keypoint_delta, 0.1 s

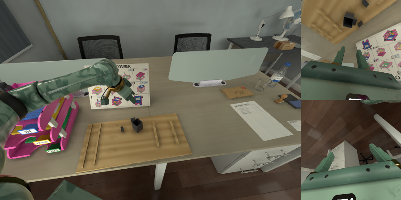R 346 679 -88, 14 91 39, -95 1 33, 110. L -95 412 435, 30 90 30, -70 0 71, 36. Base. Head 20 44. Camera 1405, 0 69 72, 100 0 0

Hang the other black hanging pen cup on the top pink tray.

R501500500 L501500500 E500501
